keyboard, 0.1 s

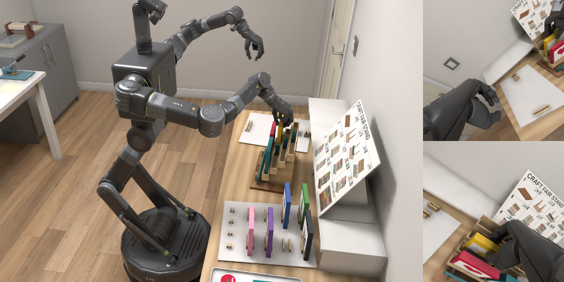R 293 902 1430, 1 100 2, 96 -1 -27, 14, tips 15 31 125, 24 60 126, 6 60 125, -10 43 56, -22 42 51. L 199 768 1832, 0 100 -1, -96 0 27, 16, tips 15 -31 124, 24 -62 126, 6 -63 125, -10 -40 66, -21 -39 60. Base. Camera 1128, -1 57 82, 100 1 0

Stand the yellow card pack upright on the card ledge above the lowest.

R> z3 L> x1
